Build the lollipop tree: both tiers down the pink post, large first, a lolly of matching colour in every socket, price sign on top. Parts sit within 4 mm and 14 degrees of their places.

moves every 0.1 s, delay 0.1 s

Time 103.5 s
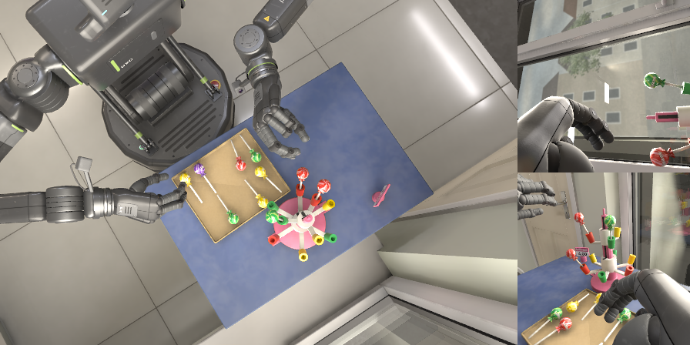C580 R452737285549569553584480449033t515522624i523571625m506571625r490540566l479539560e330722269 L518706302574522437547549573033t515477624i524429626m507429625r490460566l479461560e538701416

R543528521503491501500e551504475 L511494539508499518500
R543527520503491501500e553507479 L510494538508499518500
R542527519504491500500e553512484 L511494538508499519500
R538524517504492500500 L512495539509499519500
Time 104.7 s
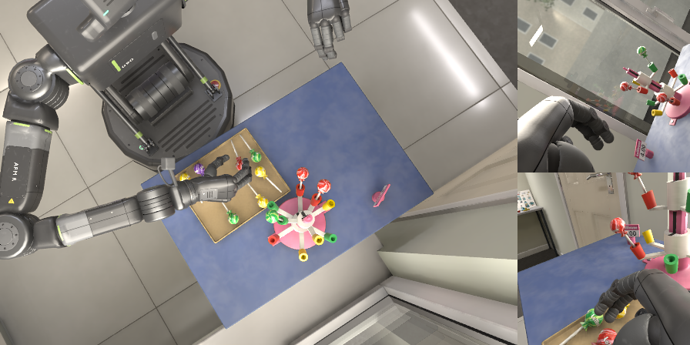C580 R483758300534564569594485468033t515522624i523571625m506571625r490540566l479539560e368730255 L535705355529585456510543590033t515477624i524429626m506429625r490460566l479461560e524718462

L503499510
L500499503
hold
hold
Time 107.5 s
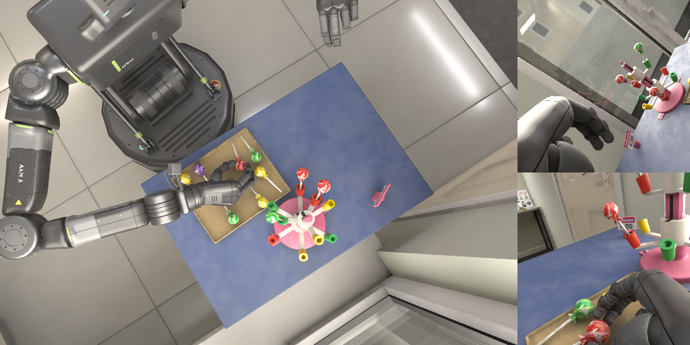C580 R486765299535564569593484467024t515527624i524566625m506566625r490540566l479539560e370734255 L536706358525587458507541591033t515477624i524429626m506429625r490460566l479461560e524719462

Rt501512497l501501497
Rr500500497
Ri500495498m500493497r500500497l501500498
Rl500500498
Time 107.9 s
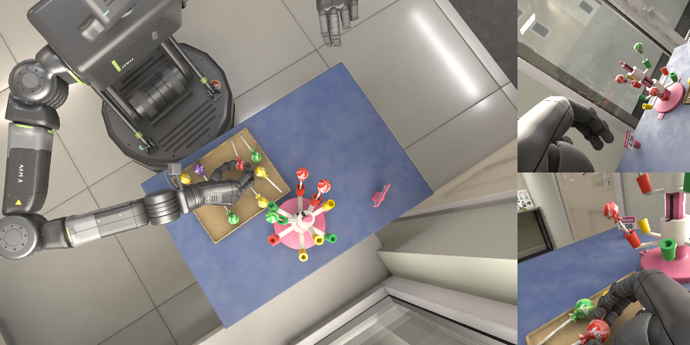C580 R485765299535564569593484467022t516529624i523566625m507566625r491540563l479540556e370734255 L536706358525587458507541591033t515477624i524429626m506429625r490460566l479461560e524719462

Rt500511497r500500497l500500498
Rt500512497i499495499m499493498l500500498
Rr499500497l500501498
R499494500t500513497l500501498
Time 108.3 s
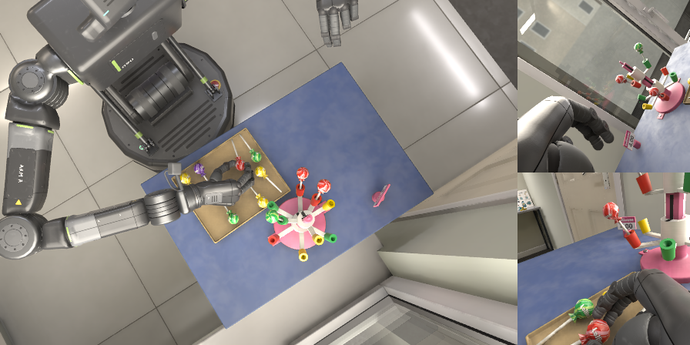C580 R485765299535564569593484467021t516529624i524565625m506565625r491540560l479540554e370734255 L536706358525587458507541591033t515477624i524429626m506429625r490460566l479461560e524719462

R499486500r500501498l500501498
R499475498498501498500t500514496i499494498e498485499
R499465494495501496500m500492497r500501499l500501499
R498461488491502493500r499501499
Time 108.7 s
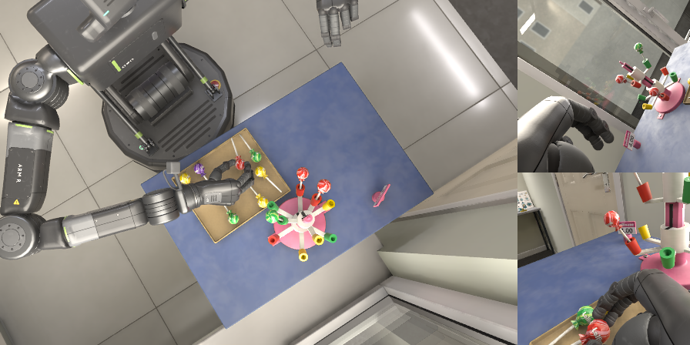C580 R486758298536564567593482467021t515529624i524565625m506565625r490541557l478541551e369729255 L536706358525587458507541591033t515477624i524429626m506429625r490460566l479461560e524719462

R498466482487502491500t501514496r499501499
R498470479485503489500r500502499
R498472478484503488500t501515495
R498474478484503487500i499493498
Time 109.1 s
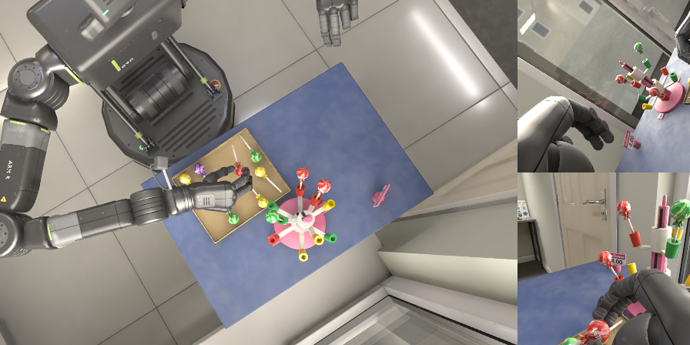C580 R486745290547570553588464469021t515529624i524565625m506565625r490542556l478542551e364724255 L536706358525587458507541591033t515477624i524429626m506429625r490460566l479461560e524719462

R499475478484503487500t501516495m500491497
R500478478484503488500e492494502
R501480477484503488500
R502482476484502488500
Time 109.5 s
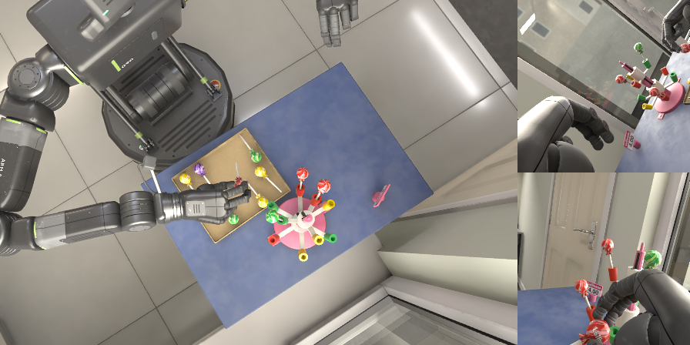C580 R486736280561571535579443476021t515529624i524565625m506565625r490543556l478542551e360722256 L536706358525587458507541591033t515477624i524429626m506429625r490460566l479461560e524719462

R502485476484502488500
R503486476484503487500
R504488475484503487500
R505491474484503487500
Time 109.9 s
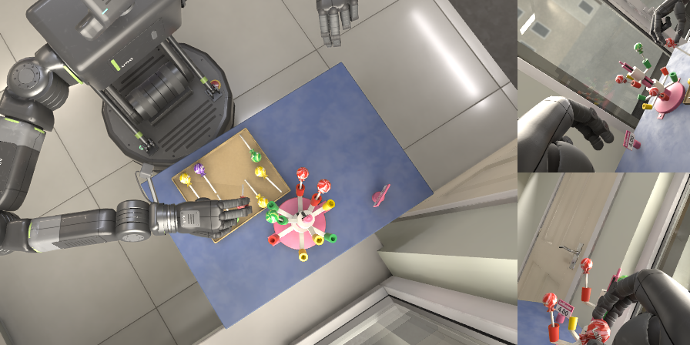C580 R488730269574565516567426489021t515529624i524565625m506565625r490543556l478542551e359724256 L536706358525587458507541591033t515477624i524429626m506429625r490460566l479461560e524719462

R506493473484503488500
R506496473485503488500
R507497473484503487500
R508500474485503488500
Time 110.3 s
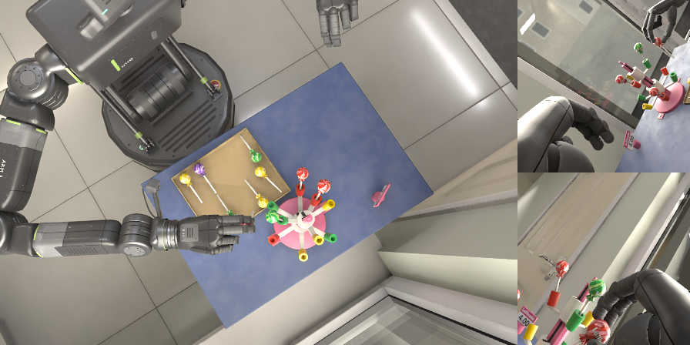C580 R492727258585553500553415505021t515529624i524565625m506565625r490543556l478542551e361730256 L536706358525587458507541591033t515477624i524429626m506429625r490460566l479461560e524719462

R508502475486503489500e512520500
R507505483488502491500e511523501
R506512493491502493500
R504511500
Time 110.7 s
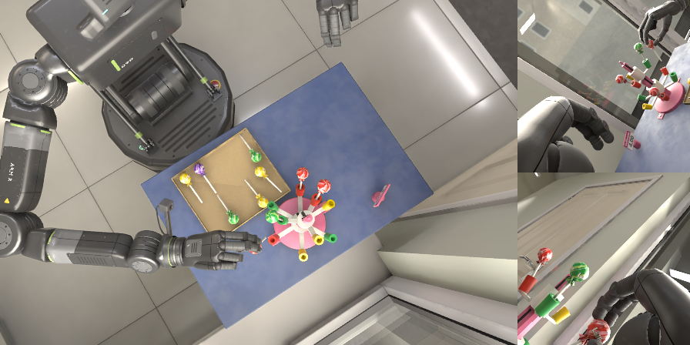C580 R495728249591541489542411518021t515529624i524565625m506565625r490543556l478542551e364736256 L536706358525587459507541591033t515477624i524429626m506429625r490460566l479461560e524719462

R502506501
R500500501499500499500
hold
Rt500515496
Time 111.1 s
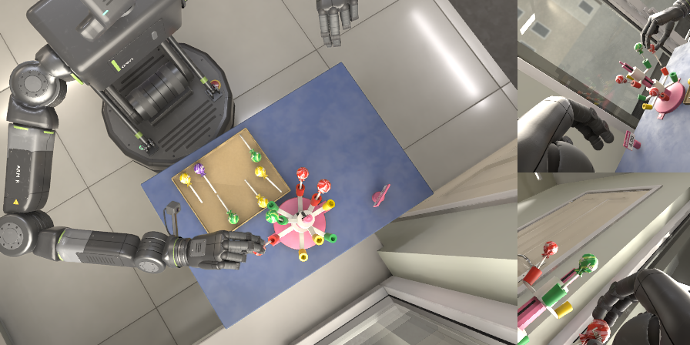C580 R497731249592537486539411522021t515529624i524565625m506565625r490543556l478542551e366742257 L536706358525587458507541591033t515477624i524429626m506429625r490460566l479461560e524719462

hold
R500500501
R500502502
R501504502
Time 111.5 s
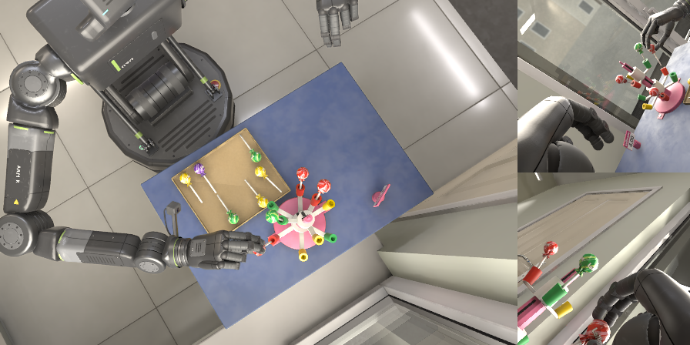C580 R497731249592537486539411522021t515529624i524565625m506565625r490543556l478542551e366742257 L536706358525587458507541591033t515477624i524429626m506429625r490460566l479461560e524719462

R501504502
R501504502
R501503502
R501504502
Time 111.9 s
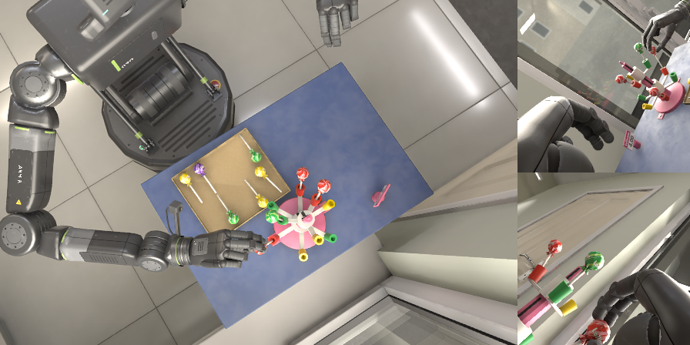C580 R497733249592537486539411522021t515529624i524565625m506565625r490543556l478542551e367744257 L536706358525587458507541591033t515477624i524429626m506429625r490460566l479461560e524719462

R501504502
R500504502
R500503501
R501504501
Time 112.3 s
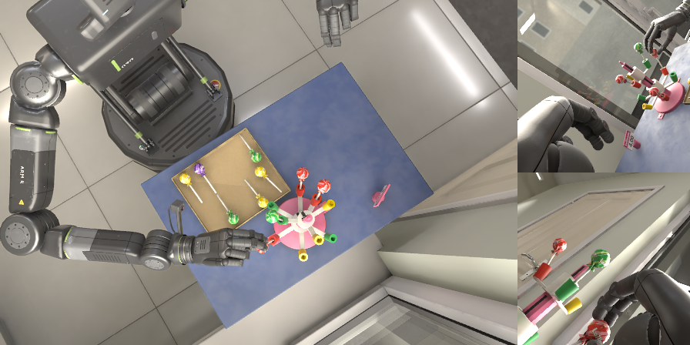C580 R498735250592537486539411522021t515529624i524565625m506565625r490543556l478542551e368746258 L536706358525587458507541591033t515477624i524429626m506429625r490460566l479461560e524719462

R501504501
R501504501
R501504501
R501504501
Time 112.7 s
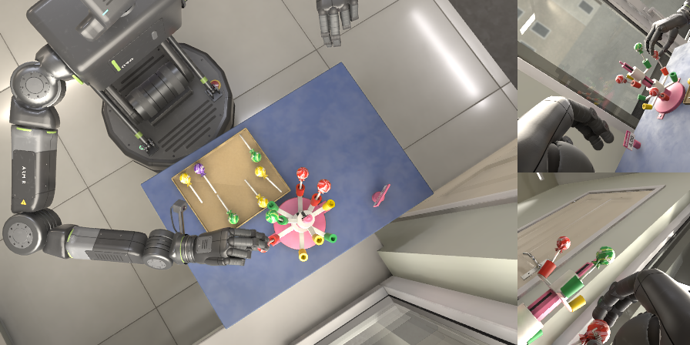C580 R499737250592537486539411522021t515529624i524565625m506565625r490543556l478542551e369747258 L536706358525587458507541591033t515477624i524429626m506429625r490460566l479461560e524719462

R501503501
hold
hold
R499499500
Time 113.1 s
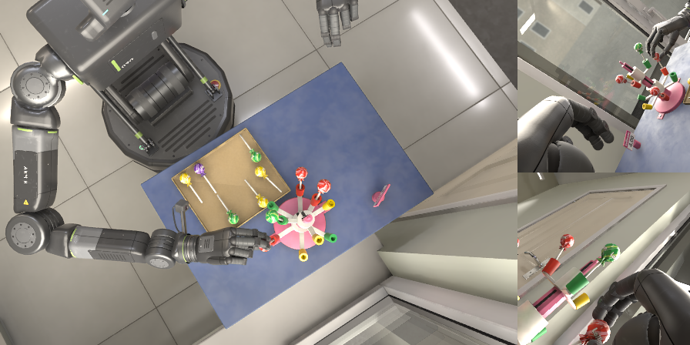C580 R500739251592537486539411522021t515529624i524565625m506565625r490543556l478542551e369748259 L536706358525587458507541591033t515477624i524429626m506429625r490460566l479461560e524719462

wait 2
Rt500508498i499497499m500496498
Rt500499500i500499500m500499500
Ri500501500m500501500
Rt500499500i500502500m500502500
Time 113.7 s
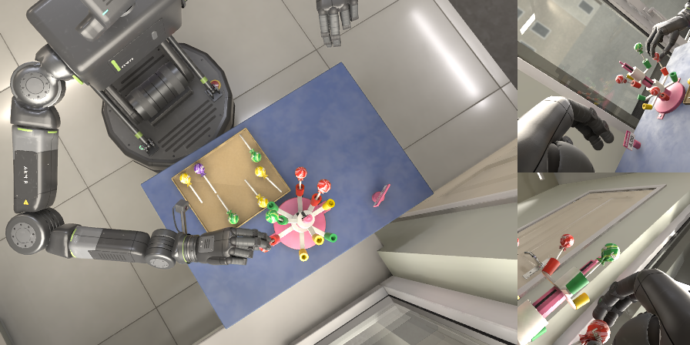C580 R500739251592537486539411522024t515527624i524565625m506566626r490543556l478542551e369748258 L536706358525587458507541591033t515477624i524429626m506429625r490460566l479461560e524719462

Rt500499500i500503500m500502500
Rt500498500i500503500m500503500
Rt500497500i500503500m500503500
Rt500497500m500503500r500499502l500499502
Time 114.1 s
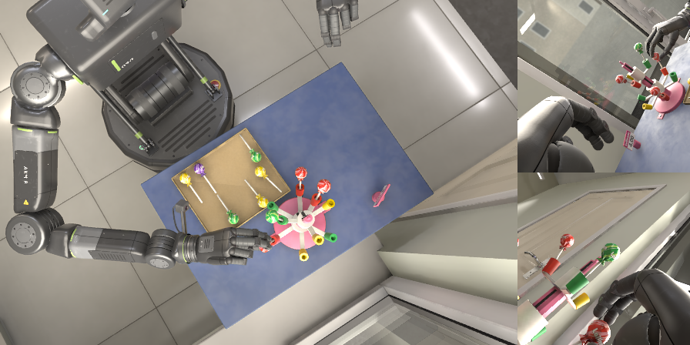C580 R500739251592537486539411522029t515525624i524569625m506569625r490543556l478542551e369748258 L536706358525587458507541591033t515477624i524429626m506429625r490460566l479461560e524719462

Rr500499504l501497503
Rr500499503l501498505
Rt500499500i500501501r500499506
Rl500500502
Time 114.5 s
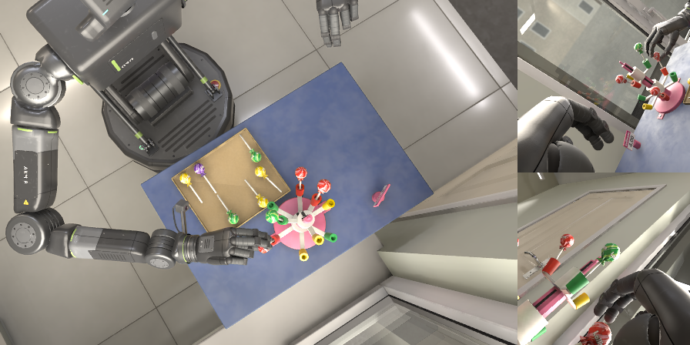C580 R500739251592537486539411522032t515523624i524570625m506571626r490542560l479539555e369748258 L536706358525587458507541591033t515477624i524429626m506429625r490460566l479461560e524719462

Rr500499505l500500502
Rr500500502
Rr500500502l500500502
R498498500
R492496501l500500502
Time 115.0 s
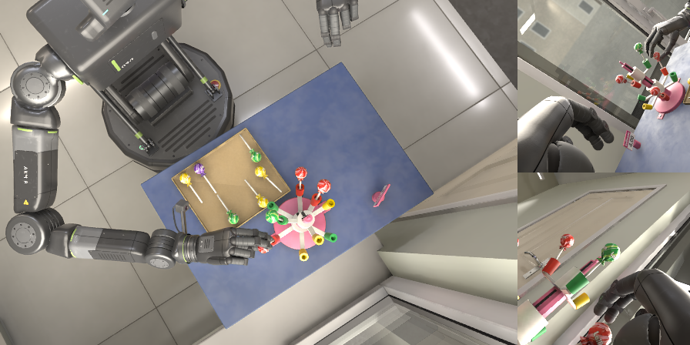C580 R500739251592537486539411522033t515523624i524571626m506571626r490541566l478539558e369748258 L536706358525587458507541591033t515477624i524429626m506429625r490460566l479461560e524719462

R484492503500500501500
R476486509499499504500
R472480514497497507500
R478480517496496510500
